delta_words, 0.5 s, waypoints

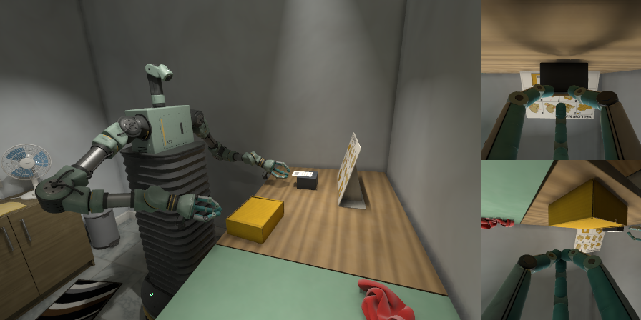R -118 416 756, 93 35 13, 6 -47 88, 0, tips 0 -7 146, 6 4 147, -7 4 147. L 251 489 1306, 85 37 -37, 17 47 87, 27, tips 0 22 146, 19 -11 147, -18 -10 147. Base. Camera 561, -2 28 96, 100 7 0

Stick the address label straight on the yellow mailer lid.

R near 1t500504498i495498498m505496497 L right 39 up 1 near 9 ccw 1 close 6t500497501i495502500m504502500 B501500500
